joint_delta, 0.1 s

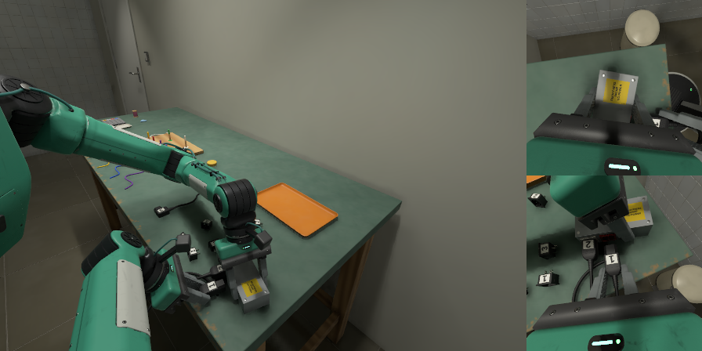R joints 76 8 -110 119 -153 82 99, 436 100 19, 57 25 -78, 40 -92 0, 26. L joints 45 37 -57 111 60 -83 -9, 542 108 22, 14 -31 -94, -93 -36 -1, 60. Torso joints 662. Camera 540 -264 510, 6 88 -48, 100 -6 2

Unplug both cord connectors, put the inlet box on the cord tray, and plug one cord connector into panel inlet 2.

R494500495500493501503488 L498505502502502501498511
